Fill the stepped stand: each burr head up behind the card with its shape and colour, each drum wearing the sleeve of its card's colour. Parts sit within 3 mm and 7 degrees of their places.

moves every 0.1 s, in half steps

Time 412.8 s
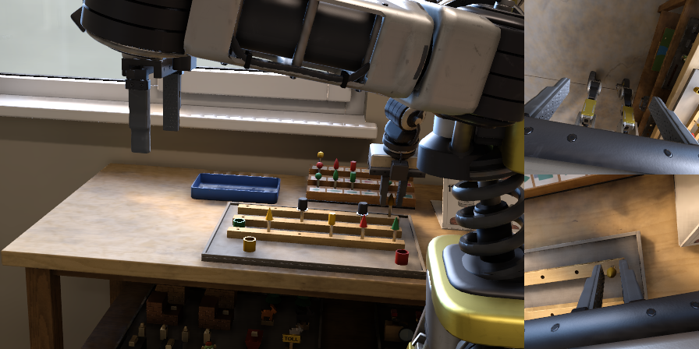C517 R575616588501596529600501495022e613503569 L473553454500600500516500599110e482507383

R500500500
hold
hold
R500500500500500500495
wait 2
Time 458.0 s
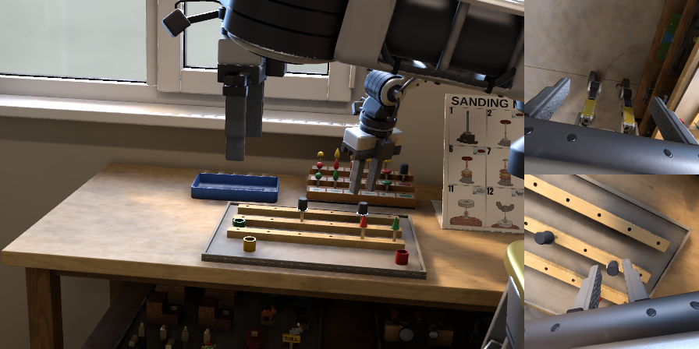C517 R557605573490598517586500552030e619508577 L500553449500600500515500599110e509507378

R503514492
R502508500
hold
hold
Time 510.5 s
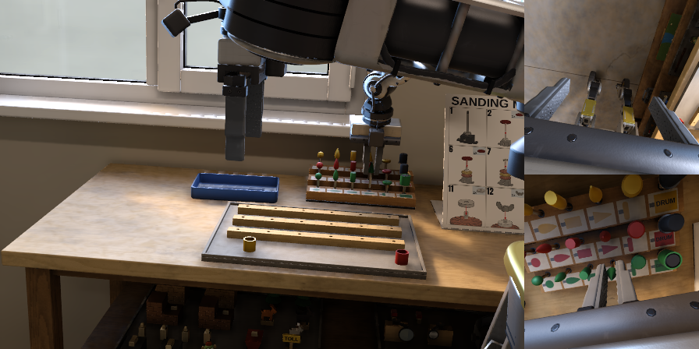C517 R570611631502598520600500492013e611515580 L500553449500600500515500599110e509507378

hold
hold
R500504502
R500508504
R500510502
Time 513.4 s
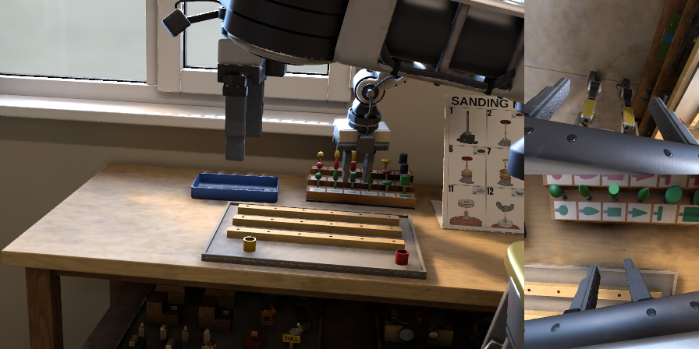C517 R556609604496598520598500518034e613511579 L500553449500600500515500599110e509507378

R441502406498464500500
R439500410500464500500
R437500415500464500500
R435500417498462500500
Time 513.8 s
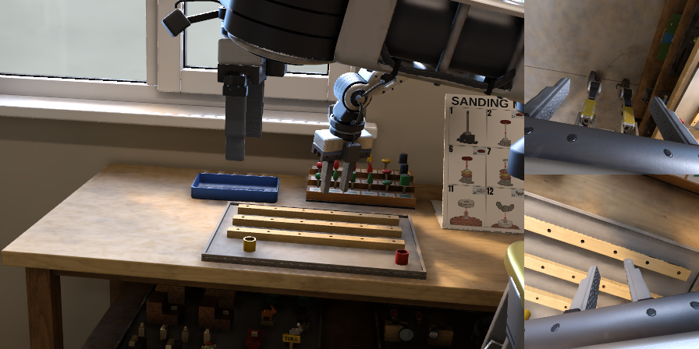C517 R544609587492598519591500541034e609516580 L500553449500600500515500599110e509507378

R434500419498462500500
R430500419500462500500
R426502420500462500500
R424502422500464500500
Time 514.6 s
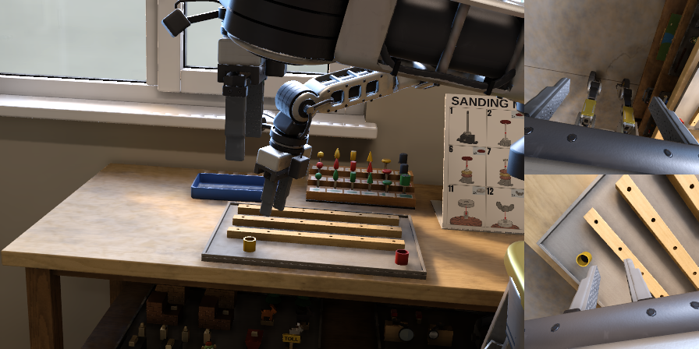C517 R510610552484598511556500583034e585541577 L500553449500600500515500599110e509507378

R444518452498486500500
R459524467500490502500
R472530480500494502500
R487528491
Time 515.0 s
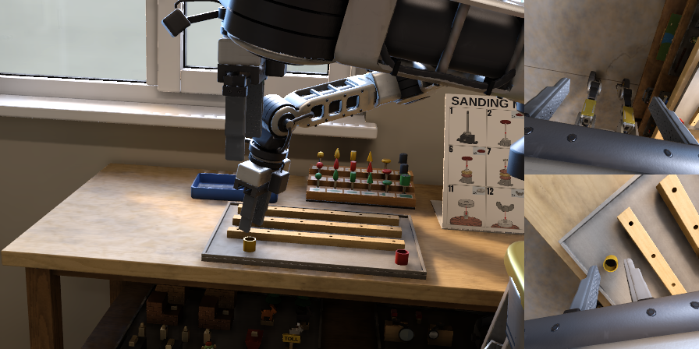C517 R502616546483598510551500586034e575548572 L500553449500600500515500599110e509507378

R496520496
R500510500
hold
hold
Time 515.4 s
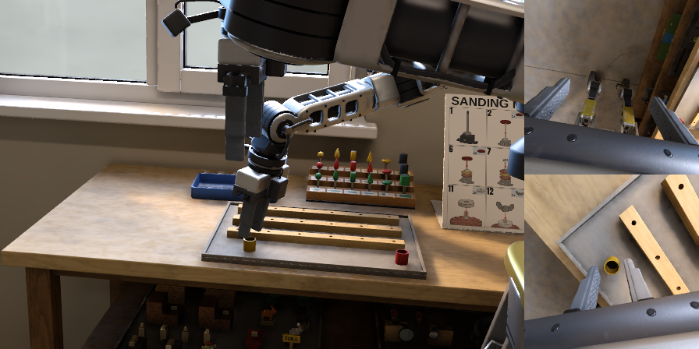C517 R502618545483598510551500586034e575549571 L500553449500600500515500599110e509507378

R498510500
R498520502
R498526502
R498526500
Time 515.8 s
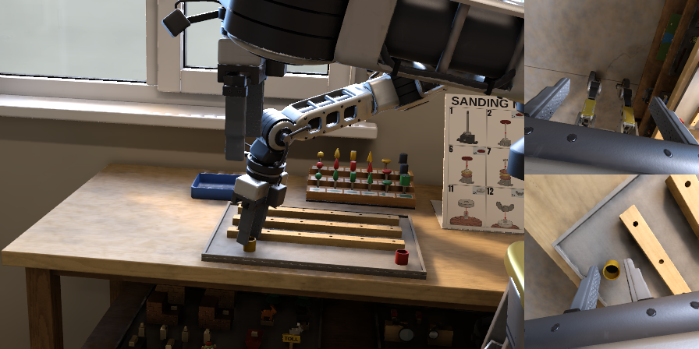C517 R501622546482598510551500586034e574550570 L500553449500600500515500599110e509507378

R500520500
R500512500
hold
hold
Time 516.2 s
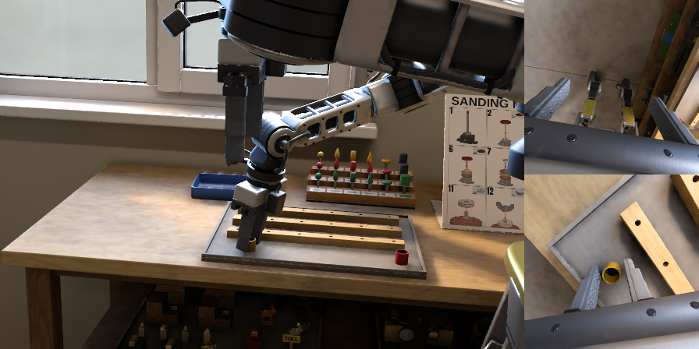C517 R501625546483598510551500586034e574552570 L500553449500600500515500599110e509507378

R500500500500500500484
hold
hold
hold
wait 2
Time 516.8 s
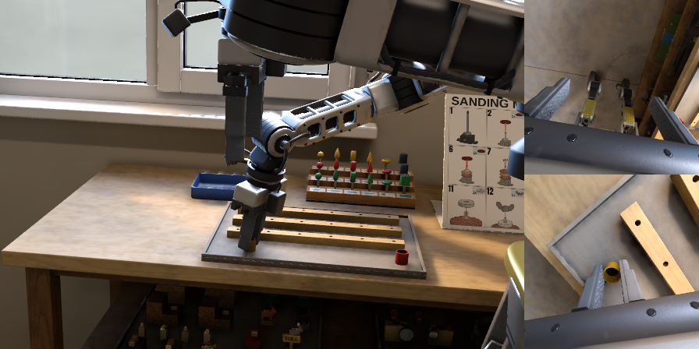C517 R501625546483598510551500586022e574552570 L500553449500600500515500599110e509507378

R500490500
R500480500
R500462502500502500500
R504444506500506500500
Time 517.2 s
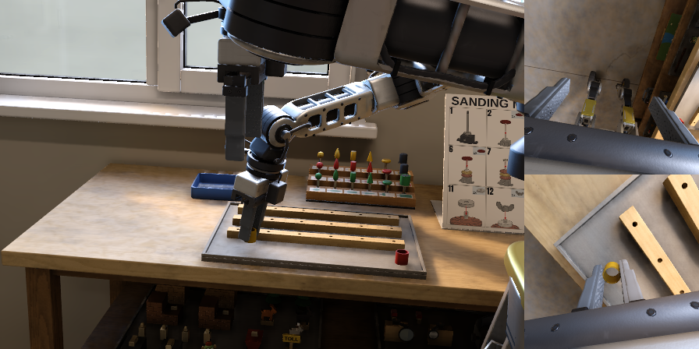C517 R501618546482598510552500585022e574550571 L500553449500600500515500599110e509507378

R513426517500510500500
R524418530500512500500
R542428547500516498500
R553440562500520498500
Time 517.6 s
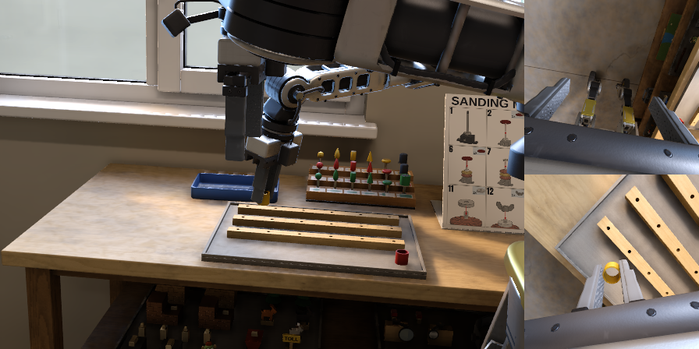C517 R508602554484598512561500579022e581541576 L500553449500600500515500599110e509507378

R560456574500522500500
R566472577500524500500
R568484579500524500500
R568490581500526498500
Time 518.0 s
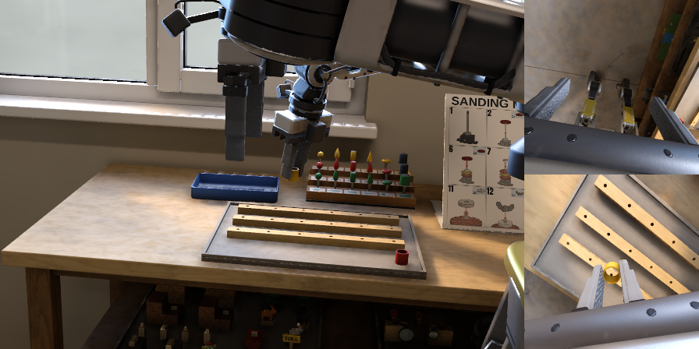C517 R523596571486598515574500567022e597529580 L500553449500600500515500599110e509507378

R568494581500528498500
R570500581500528500500
R570502581500528500500
R569500583500528500500
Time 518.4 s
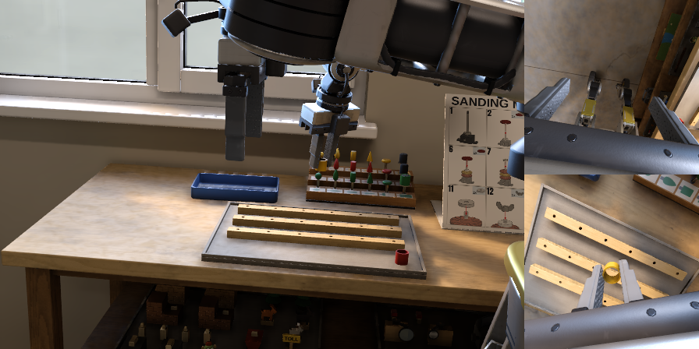C517 R538596589490598517587500550022e609516580 L500553449500600500515500599110e509507378

R568500581500530500500
R570500581500530500500
R570500581500528500500
R570500581500528500500e523480490
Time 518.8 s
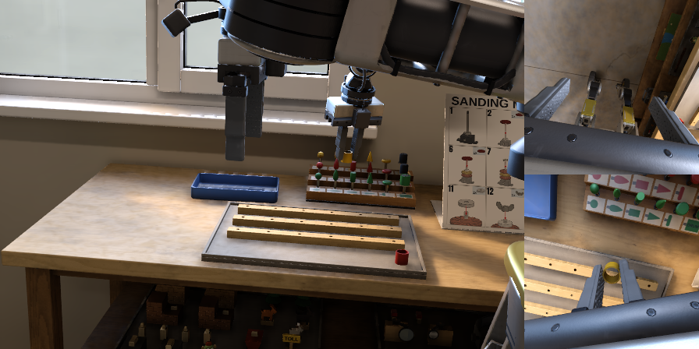C517 R554596607494598519596501529022e616507577 L500553449500600500515500599110e509507378

R570500581500528500500e519490492
R568500581502526500500
R568500581502526498500
R568500579500524498500
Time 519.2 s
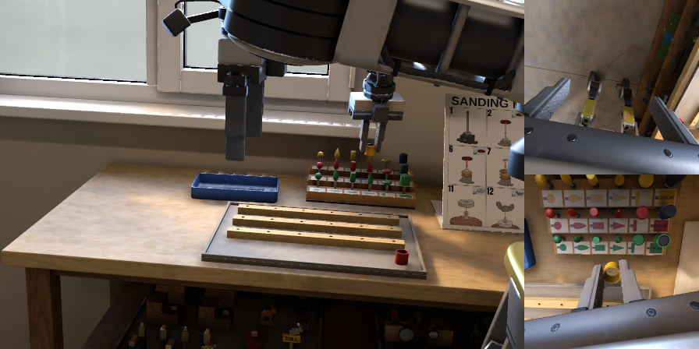C517 R567596622497598520599500511022e620505576 L500553449500600500515500599110e509507378

R570500579500522500500
R568500579500522500500
R562500573502518500500
R557502568502514500500
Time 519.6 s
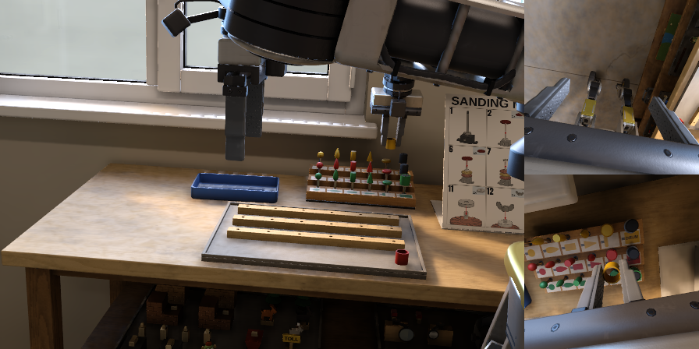C517 R583596641501598520600500494022e619508577 L500553449500600500515500599110e509507378

R551504558500512500500
R542508549500510500500
R531512538
R522516526
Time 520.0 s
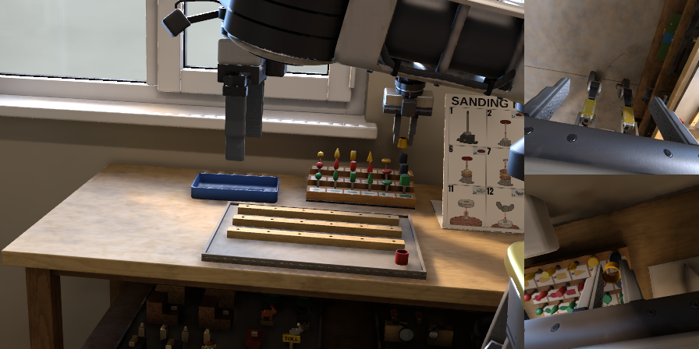C517 R592598651502598520599501489022e615514579 L500553449500600500515500599110e509507378

R513516513
R504512504
R500508500
hold
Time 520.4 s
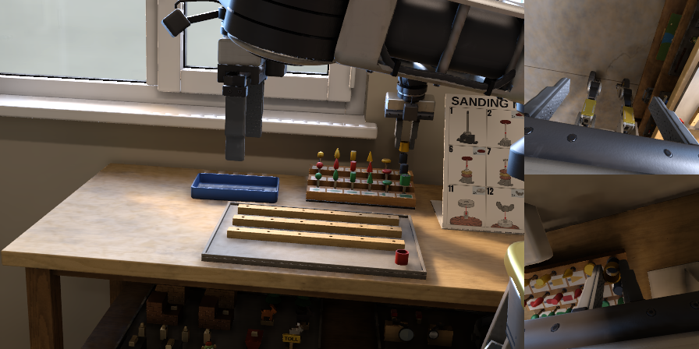C517 R593600652502598520599501489022e613516579 L500553449500600500515500599110e509507378

R500500500
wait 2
R502502502
R502504502
R500508502
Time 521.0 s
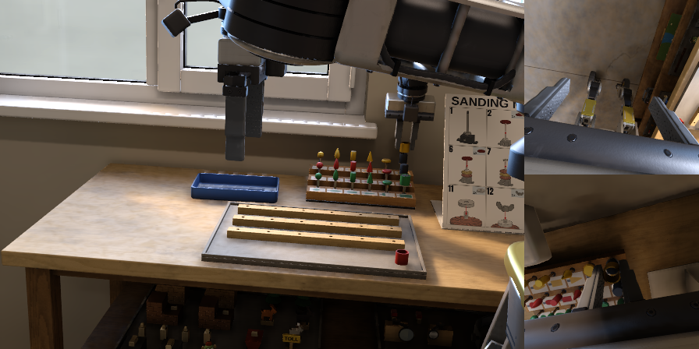C517 R593601652502598520599500489022e613516579 L500553449500600500515500599110e509507378

R500510500
R500512500
R500512500
R500512500
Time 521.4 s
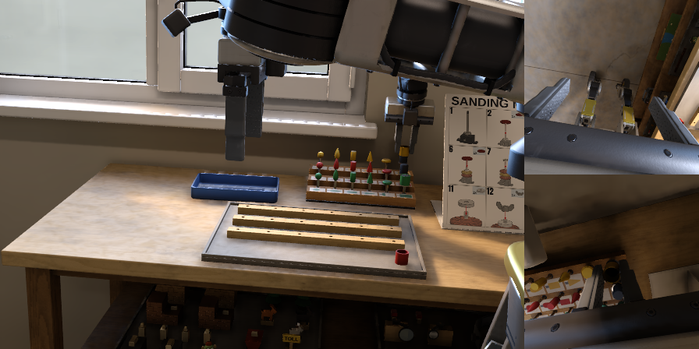C517 R593604652502598520599500489022e611518580 L500553449500600500515500599110e509507378

R500512500
R500512500
R500512500
R500510500
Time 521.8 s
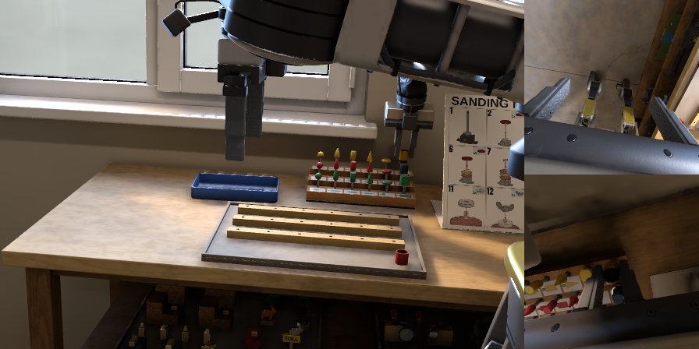C517 R593606652502598520599500489022e610519580 L500553449500600500515500599110e509507378

R500510500
R500508500
R500504500
hold
hold
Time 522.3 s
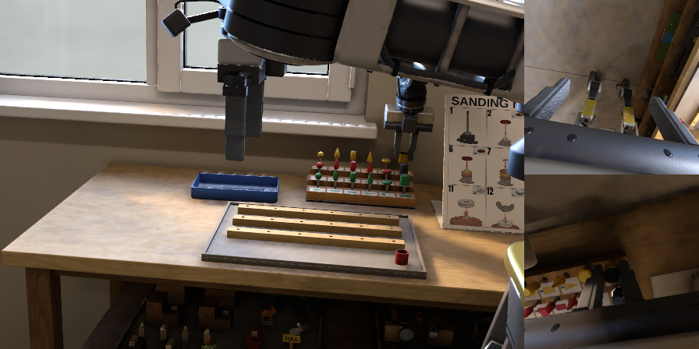C517 R593608652502598520599500489022e610520580 L500553449500600500515500599110e509507378

R500500500500500500510
R500500500500500500507
hold
hold
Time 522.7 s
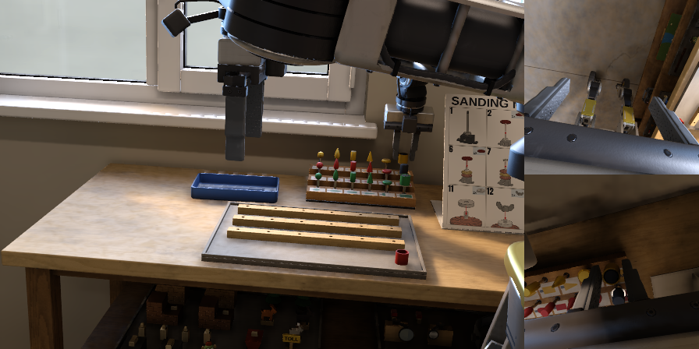C517 R593608652502598520599500489029e610520580 L500553449500600500515500599110e509507378

R500498500
R500490500
R498478498
R493466490500502500500
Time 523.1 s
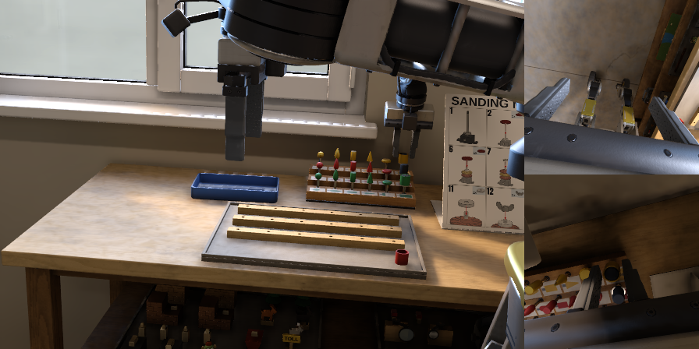C517 R593606652502598520599500489029e611519580 L500553449500600500515500599110e509507378

R484460479502504500500
R471468460502506500500
R457482439504508498505
R448494420504512498500e525464488
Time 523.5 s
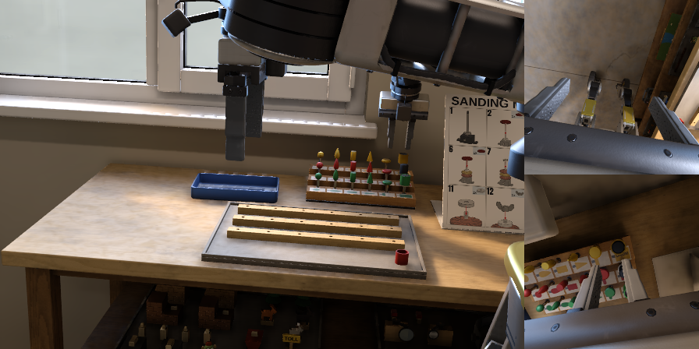C517 R588599646503598521599500485029e617509578 L500553449500600500515500599110e509507378

R445498410506514500500e521468488
R447500406506516500500e511472491
R452502401506518500500e504478494
R456502399506518500500e500486496
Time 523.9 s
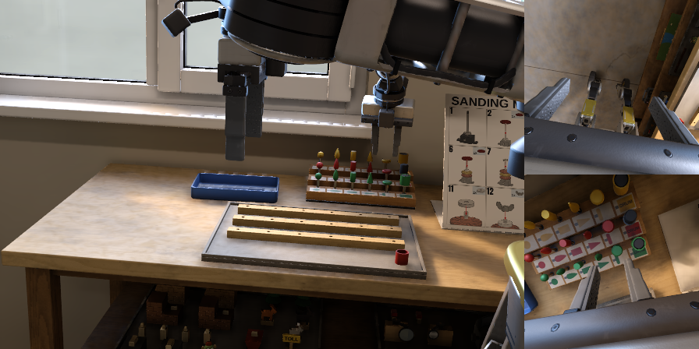C517 R575598623507596526596500473034e620503576 L500553449500600500515500599110e509507378

R462500399508520497500e494496500
R468500396508522497500e494500502
R474500394506522498500e490508505
R480500393506520496500e487520509
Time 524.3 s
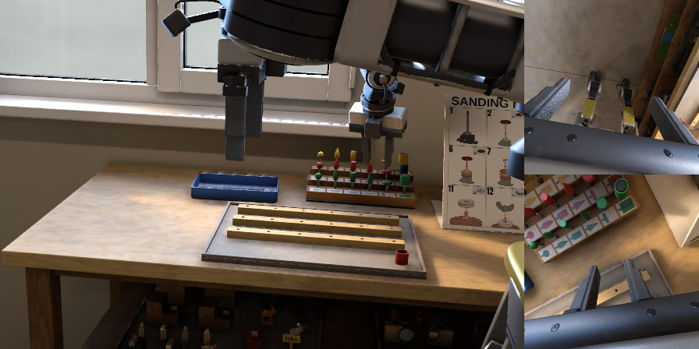C517 R569598604512595530592500461034e618503576 L500553449500600500515500599110e509507378

R486500393508520495500
R489500390508522495500
R497502390508522495500
R502502392506520496500
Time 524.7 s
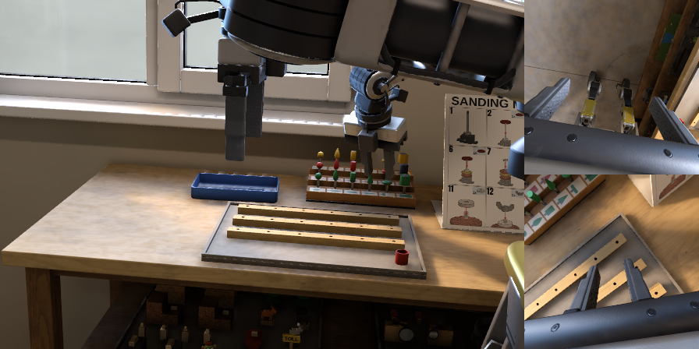C517 R566598580521592533585500447034e613511579 L500553449500600500515500599110e509507378

R508506391506518496500
R514512393506518496500
R516520396506518496500
R519530406504514496500
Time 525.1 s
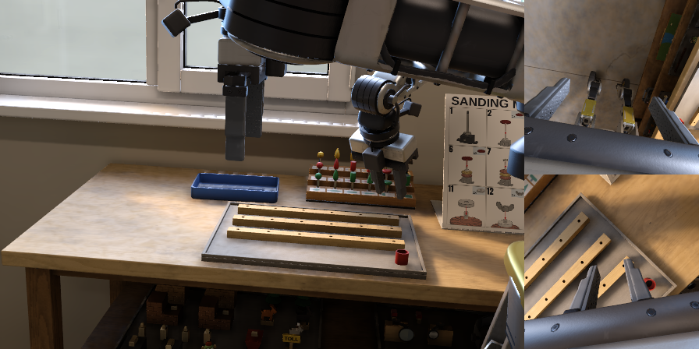C517 R568600553529589534576500435034e602527580 L500553449500600500515500599110e509507378

R520542418504512496500
R515550439502510496500
R511552457502508498500
R506548475
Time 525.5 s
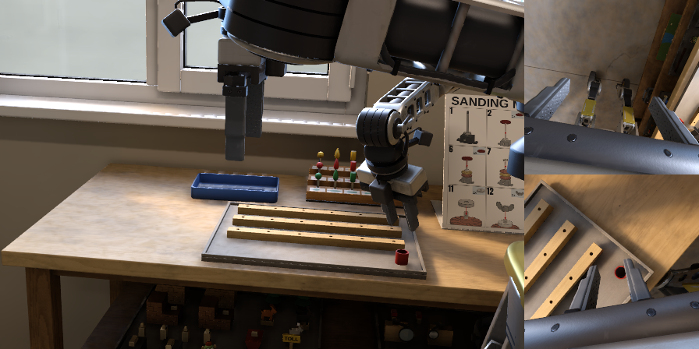C517 R571609540533588534572500430034e594544577 L500553449500600500515500599110e509507378

R505540490
R502528496
R500516498
hold
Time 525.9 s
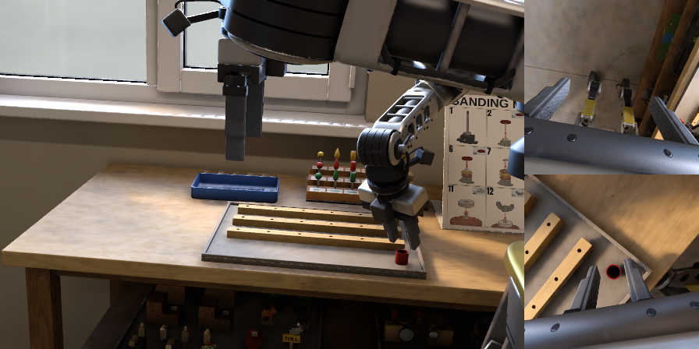C517 R572617537534588534571500429034e593548575 L500553449500600500515500599110e509507378

R500502500
hold
hold
R500510502
R502520502
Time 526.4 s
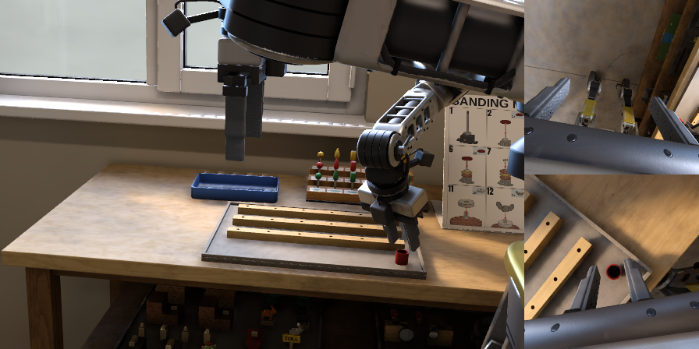C517 R572618538534588534571500429034e593548575 L500553449500600500515500599110e509507378

R502526500
R502526500
R500520500
R500512500
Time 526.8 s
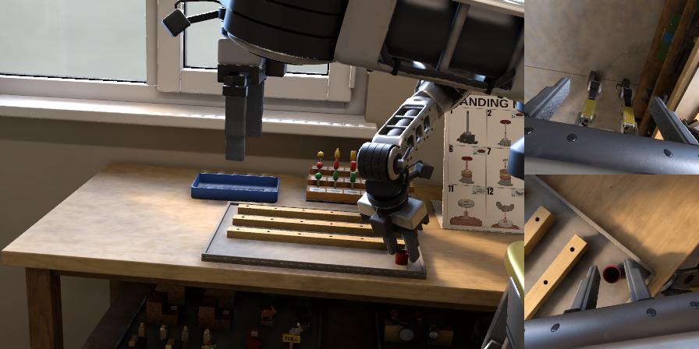C517 R573623538534588534571500429034e593550574 L500553449500600500515500599110e509507378

hold
hold
R500500500500500500484
hold
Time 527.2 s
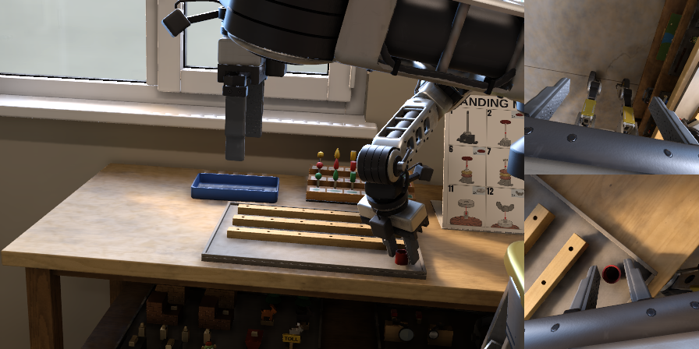C517 R573624538534588534571500429033e593550574 L500553449500600500515500599110e509507378

hold
hold
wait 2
R500490500
R500478502
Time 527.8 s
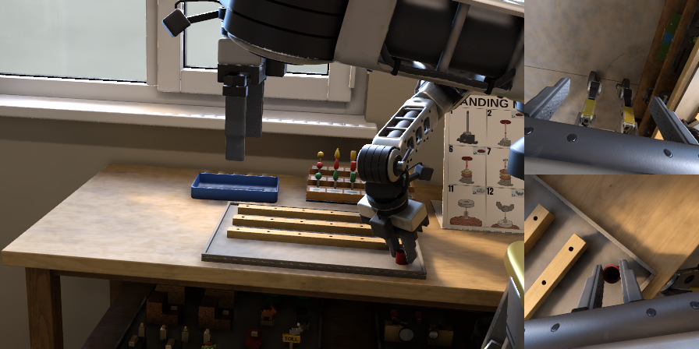C517 R573623538534588534571500429022e593550574 L500553449500600500515500599110e509507378

R498460502500502500500
R498444506
R498430524500504498500
R498426548500506498500
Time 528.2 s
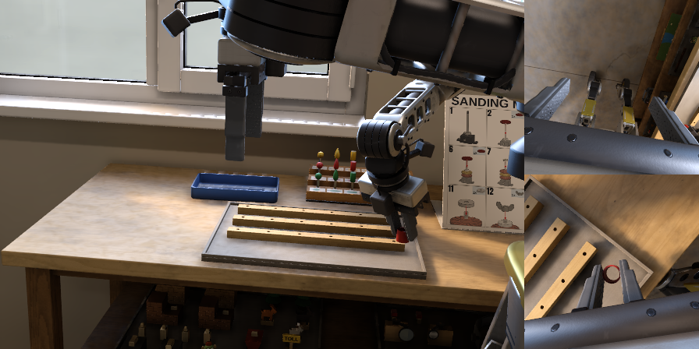C517 R572612540534588533570500428022e595543577 L500553449500600500515500599110e509507378

R497436570500508500500
R499450586500510500500
R502466598500510500500
R502480604500510500500
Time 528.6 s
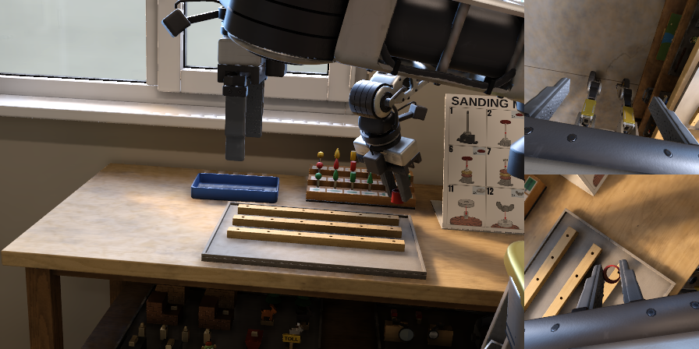C517 R572600558537588530564500424022e605523581 L500553449500600500515500599110e509507378

R506490606502512500500
R508496606502512500500
R512498603500512500500e523470492
R516500603500512500500
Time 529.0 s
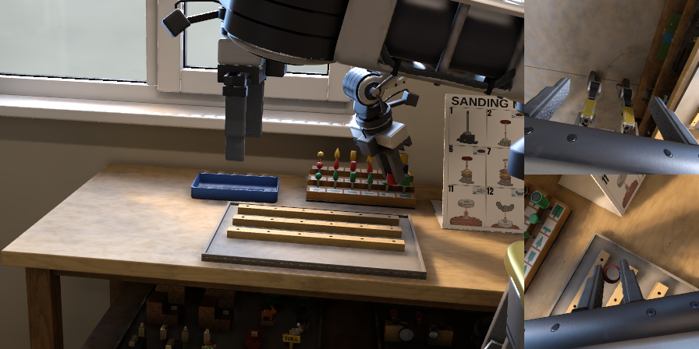C517 R574599581540588527557499418022e612512579 L500553449500600500515500599110e509507378

R520500603500512500500
R522500603500510500500
R526500602502510500500
R528500600502510500500
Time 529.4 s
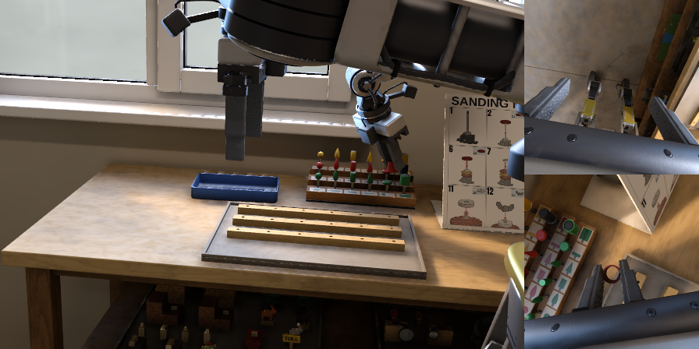C517 R579599604542588523550499413022e613509578 L500553449500600500515500599110e509507378

R532500598500510500500
R534500598500510500500
R535500592502508500500
R532502582502506500500
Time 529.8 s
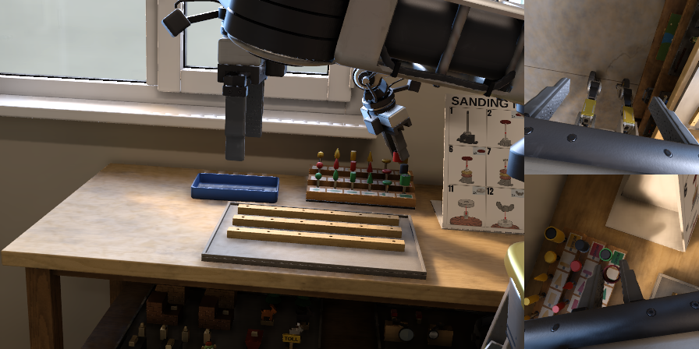C517 R586599625544588520543499410022e612512579 L500553449500600500515500599110e509507378

R530504570502504500500
R527506560502504500500
R522512544
R514518531
